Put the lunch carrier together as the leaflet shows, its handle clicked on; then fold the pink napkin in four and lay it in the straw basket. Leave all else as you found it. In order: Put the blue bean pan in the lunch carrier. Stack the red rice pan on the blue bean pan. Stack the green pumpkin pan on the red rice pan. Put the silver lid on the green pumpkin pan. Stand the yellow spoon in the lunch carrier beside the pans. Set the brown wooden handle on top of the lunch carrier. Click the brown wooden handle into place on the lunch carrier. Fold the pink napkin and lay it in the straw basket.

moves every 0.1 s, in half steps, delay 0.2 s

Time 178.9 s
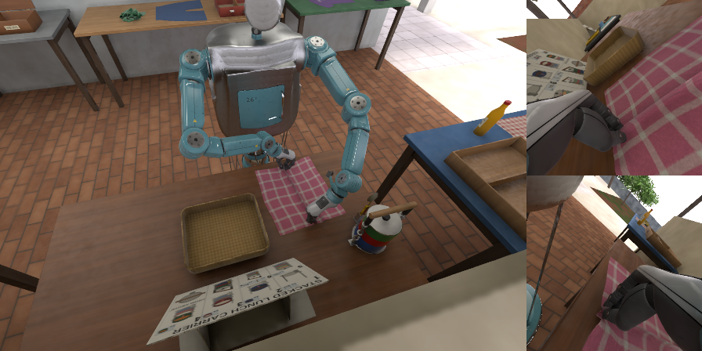C553 R535714429500600500599500516000t515533623i521545624m505546624e447645396 L558713361500600500587500549000t516465624i521452625m504451625e594634433

R500458500 L500462502
R510432504m501492496 L508432502
R518420507 L518420507m501509495
R535422512 L535420512e545442518
R549428518 L549428518e547448526
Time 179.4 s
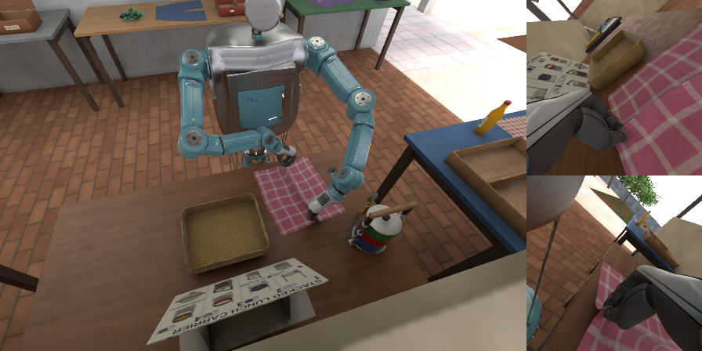C553 R535706430500600500599500516000t514535623i521545624m504546625e447641394 L558706361500600500587500549000t516465624i521452625m504451625e598629433

R559432521 L559432519e546456530
R563436521 L563436521e544464534
R563438521 L563438521e540466532
R563438523 L563440523
R563438523e565476517 L563438523
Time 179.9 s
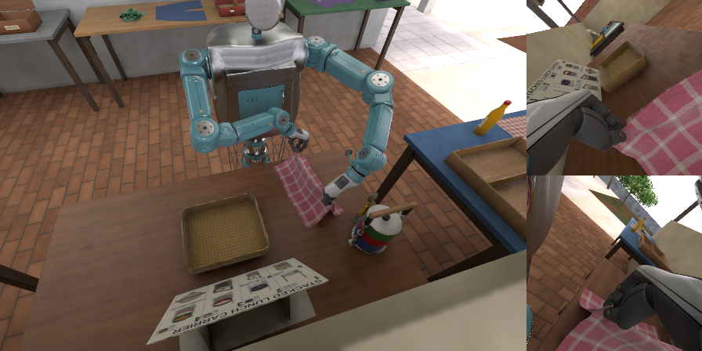C553 R548686434500600500599500516000t514535623i521545624m504546625e461631393 L571686366500600500587500549000t516465624i521452625m507451625e611616441

R563440523e561488523 L563440521
R553454519e551492522 L553454519
R537474514 L537474512
R504512500 L504512502
R475544489 L475544489
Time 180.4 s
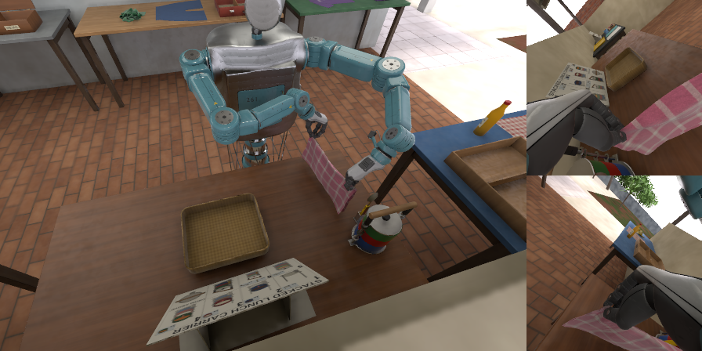C553 R564671440500600500599500516000t514535623i521545624m504546625e478626398 L587671372500600500587500549000t516465624i521452625m507451625e619609450

R457560484 L455562484
R451562482 L451562482
R449560482 L451560482e470524469
R447558483 L447558483
R443558481 L443556481
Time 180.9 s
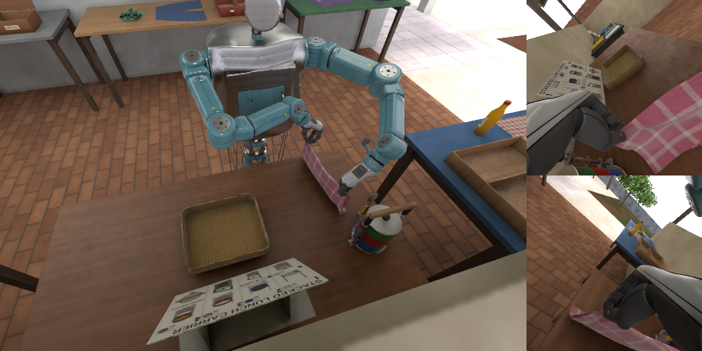C553 R558681438500600500599500516000t514535623i521545624m504546625e472632397 L582681370500600500587500549000t516465624i521452625m507451625e616615446

R441558481 L443558481
R441554479 L441554479
R443552479 L441552481
R443550479 L441550479e450528470
R441546481 L443548479
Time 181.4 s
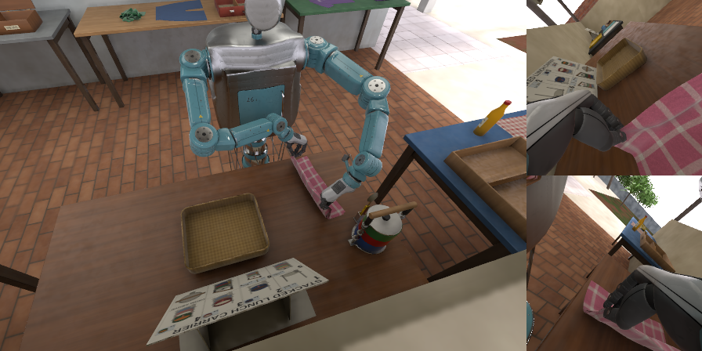C553 R544696433500600500599500516000t514535623i521545624m504546625e455640395 L567696364500600500587500549000t516465624i521452625m507451625e606623438

R441544481e442506501 L443544479
R445542481 L443540481
R453536482 L451536484
R461528486 L463528488
R480516493 L480516493
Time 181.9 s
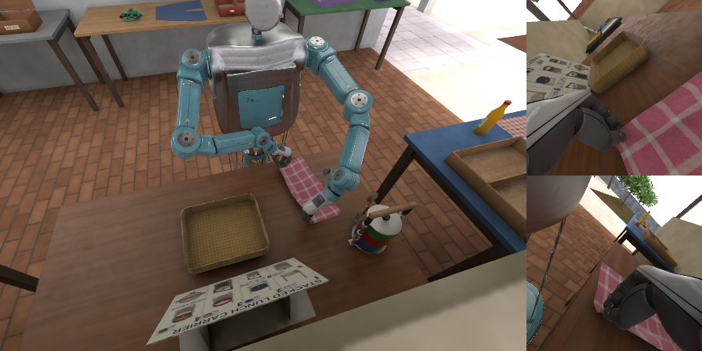C553 R528708427500600500599500516000t514535623i521545624m504546625e439643395 L551708359500600500587500549000t516465624i521452625m507451625e592631430

hold
hold
R500500500
hold
Rt504520493i498489495m501496497 Lt502477491i498514494m498507497
